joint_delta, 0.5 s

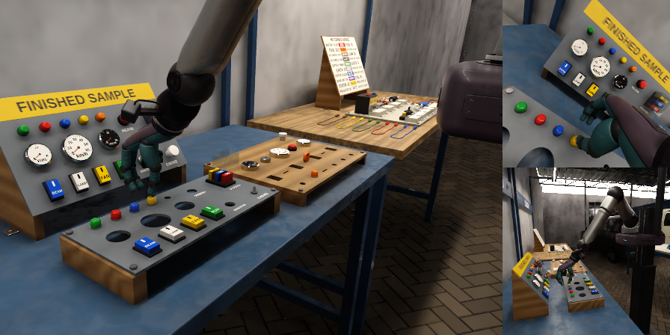R joints -40 67 -21 85 43 -3 -7, 617 227 45, 0 0 -100, 100 0 0, 26, tips 14 26 124, 24 67 125, 6 67 125, -10 40 66, -22 39 59. Torso joints 867. Base. Camera 58 682 335, 53 -78 -33, -82 -57 4

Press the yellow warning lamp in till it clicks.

R523452524554475476487498t502502500i500500500m500500500r500500500l500500500 B500500500
